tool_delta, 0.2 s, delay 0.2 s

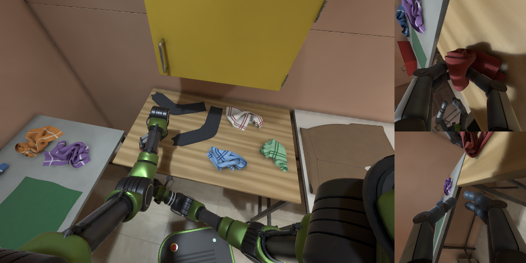R -251 790 283, -79 14 59, 38 87 30, 14, tips 0 -16 146, 12 15 147, -12 16 146. L -273 774 450, -68 67 -29, 62 74 26, 10, tips 0 13 144, 12 -14 146, -12 -14 146. Base. Head -9 54. Camera 1595, 0 82 58, 100 0 0

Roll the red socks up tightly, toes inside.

R500500500500500500501t500500500i500500500m500500500 L500502494474500500511t500507501i500495501m500495501 B500500500 E500500
